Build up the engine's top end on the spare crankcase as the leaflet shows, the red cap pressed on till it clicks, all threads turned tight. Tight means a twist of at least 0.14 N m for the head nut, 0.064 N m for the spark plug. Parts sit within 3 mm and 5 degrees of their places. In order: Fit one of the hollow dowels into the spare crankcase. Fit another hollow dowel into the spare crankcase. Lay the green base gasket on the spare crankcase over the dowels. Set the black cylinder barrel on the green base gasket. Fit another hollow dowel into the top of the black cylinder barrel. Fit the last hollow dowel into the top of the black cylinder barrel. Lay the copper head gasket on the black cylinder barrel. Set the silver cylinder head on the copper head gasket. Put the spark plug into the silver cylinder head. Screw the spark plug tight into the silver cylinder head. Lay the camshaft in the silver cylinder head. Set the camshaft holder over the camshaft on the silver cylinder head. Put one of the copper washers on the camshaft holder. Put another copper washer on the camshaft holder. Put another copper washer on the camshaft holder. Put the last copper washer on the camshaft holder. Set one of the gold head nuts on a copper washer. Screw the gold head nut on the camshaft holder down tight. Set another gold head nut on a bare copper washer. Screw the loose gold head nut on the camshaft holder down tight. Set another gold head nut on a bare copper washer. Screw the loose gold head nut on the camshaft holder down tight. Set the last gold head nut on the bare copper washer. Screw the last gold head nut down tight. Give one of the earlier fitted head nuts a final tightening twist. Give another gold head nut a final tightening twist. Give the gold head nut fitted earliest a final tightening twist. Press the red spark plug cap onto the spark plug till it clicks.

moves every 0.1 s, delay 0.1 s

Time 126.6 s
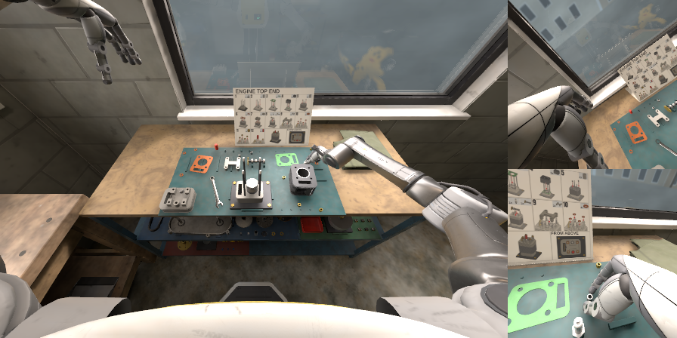C550 R568662400458588520549503587005t516536634i517566635m507547580r489543571e623596295 L418541367500600500500500400104t509510633i525388635m506387635r489387631e359536292 E500550

Rt500503500i500496500
Rt500503500i500496500
Rt501504500i501496500
Rt500502499i500497499
Rt500506498i501493498m500500497r500501498
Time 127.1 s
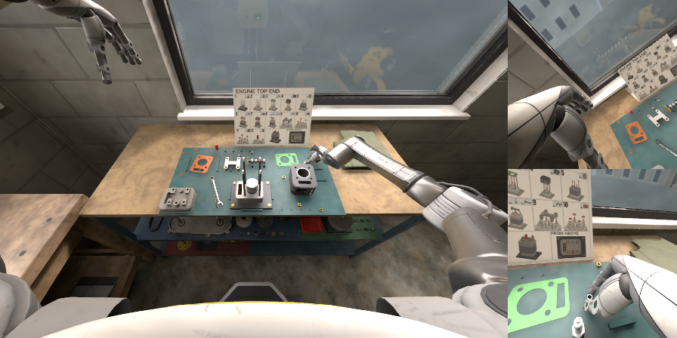C550 R568662400458588520549503587001t516538635i517563636m507547580r489543571e623596295 L418541367500600500500500400104t509510633i525388635m506387635r489387631e359536292 E500550

Rt500508497i501492497r500500497
Rt501509497m500500496r500500497
Rt500509498m500500497r500500497
Rt500508498i501493498m500500497r500500497
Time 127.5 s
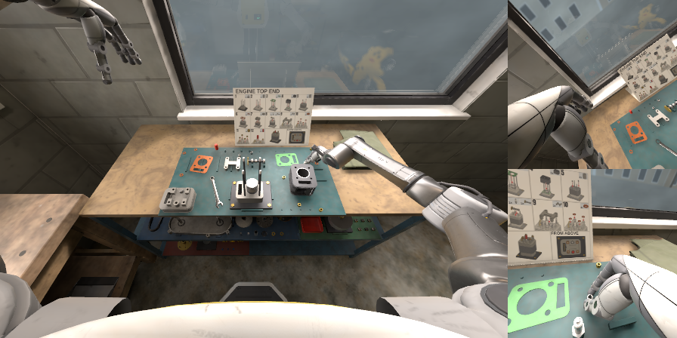C550 R568662400458588520549503587000t517539634i517562635m507547577r489543568e623596295 L418541367500600500500500400104t509510633i525388635m506387635r489387631e359536292 E500550

Rt500508498m500500497r500500497
R500495499t500508498m500500497r500501497
R500488499
R499477498500498500500t500508497i501492497m500500497r500501497
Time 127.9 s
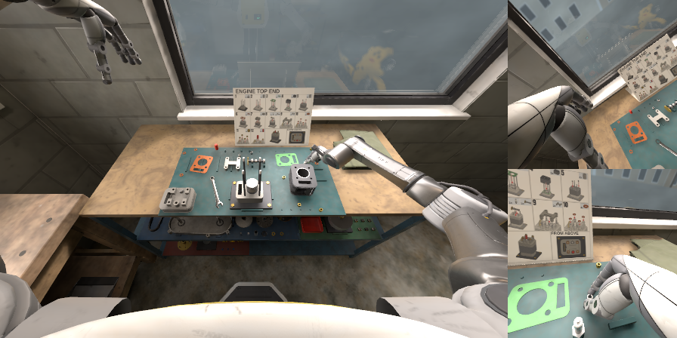C550 R568661400458588520549503587000t517539634i517562635m507548573r489544565e623595295 L418541367500600500500500400104t509510633i525388635m506387635r489387631e359536292 E500550

R498465497500494500500
R489460492500489501500t500507497m500500497r500501497e509481503
R475460484500484501500e508483502
R464464477500481500500t500508498m500500497e505485503
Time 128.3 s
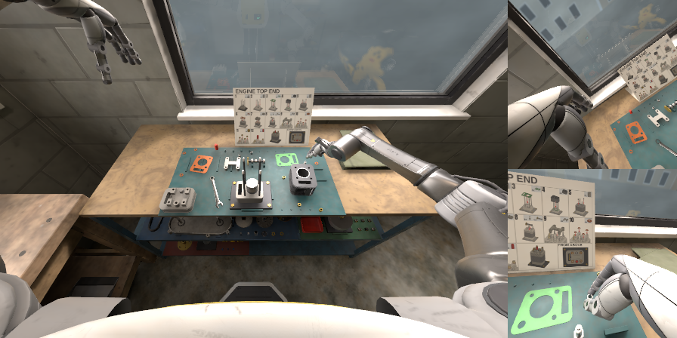C550 R563645396455588514536503593000t517539634i517562635m507548570r489545561e628587295 L418541367500600500500500400104t509510633i525388635m506387635r489387631e359536292 E500550

R459466474500480500500t500508498i501493498m500501498r500501499e503486505
R458468473500480501500e500488507
R458470472499480501500e498490509
R457469472499480500500
